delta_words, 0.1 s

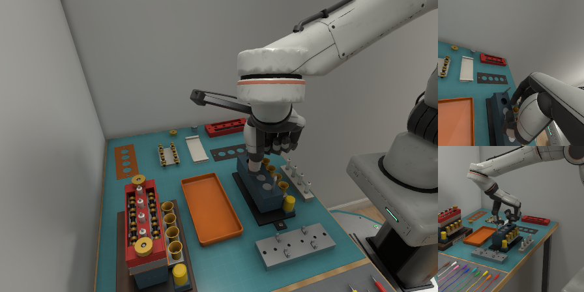R 96 376 442, -1 100 -1, 36 1 93, 7, tips 25 46 155, 25 87 157, 9 63 102, -14 58 89, -30 55 80. Base. Camera 462, 1 59 81, 100 -1 0

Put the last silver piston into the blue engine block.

R away 1 open 1t500499500i500500500m499500502r500499504l501499503 B500500500
